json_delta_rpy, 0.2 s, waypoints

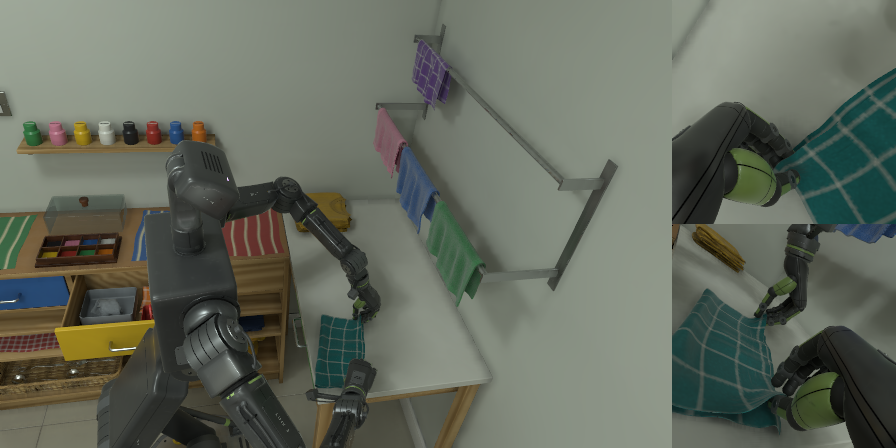R 432 -103 198, 30 44 -85, 48 69 53, 5, tips 15 37 125, 21 58 125, 4 57 125, -13 57 122, -28 58 110. L 522 97 196, -26 13 -96, -85 43 29, 4, tips 15 -38 124, 21 -57 125, 4 -56 125, -13 -56 122, -27 -58 109. Base. Camera -15 -852 1383, 32 73 -60, 94 -33 10

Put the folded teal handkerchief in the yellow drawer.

{"right": {"position": {"x": -0.4, "y": -0.9, "z": 2.1}, "rotation": {"roll": -0.5, "pitch": -0.1, "yaw": 0.0}, "grip": 0.15, "thumb": {"thumb_x": -0.1, "thumb_y": -5.2, "thumb_z": 0.0}, "index": {"index_x": 0.0, "index_y": 4.2, "index_z": 0.1}, "middle": {"middle_x": 0.1, "middle_y": 5.4, "middle_z": 0.1}, "ring": {"ring_x": 0.0, "ring_y": 5.5, "ring_z": 0.0}, "little": {"little_x": 0.1, "little_y": 6.8, "little_z": 0.0}}, "left": {"position": {"x": 0.0, "y": 0.1, "z": 1.6}, "rotation": {"roll": -0.2, "pitch": -0.6, "yaw": 0.2}, "grip": 0.17, "thumb": {"thumb_x": -0.1, "thumb_y": 6.7, "thumb_z": 0.0}, "index": {"index_x": 0.0, "index_y": -6.0, "index_z": -0.1}, "middle": {"middle_x": 0.0, "middle_y": -6.6, "middle_z": 0.1}, "ring": {"ring_x": 0.0, "ring_y": -7.2, "ring_z": 0.0}, "little": {"little_x": 0.0, "little_y": -7.0, "little_z": 0.0}}}
